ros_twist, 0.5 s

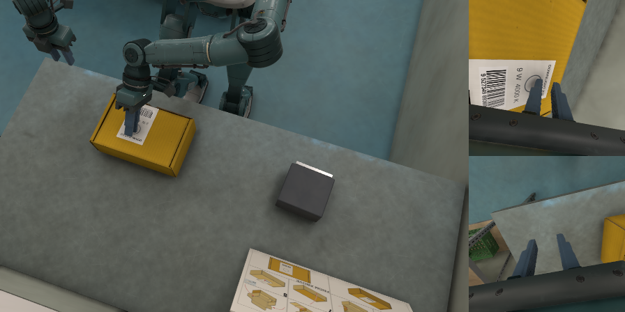R 396 -269 125, 9 0 -100, 1 100 0, 33. L 528 -21 99, 68 -2 -74, 74 -2 68, 16. Base. Camera 838 361 1080, -31 -10 -95, -30 95 0

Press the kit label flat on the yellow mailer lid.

right_twist: {linear: {x: 0.000, y: 0.000, z: 0.000}, angular: {x: 0.00, y: 0.00, z: 0.00}}
right_gripper: {position: 0.033}
left_twist: {linear: {x: 0.000, y: 0.001, z: -0.013}, angular: {x: 0.01, y: 0.01, z: 0.00}}
left_gripper: {position: 0.001}
cmd_vel: {linear: {x: 0.000, y: 0.000}, angular: {z: 0.000}}
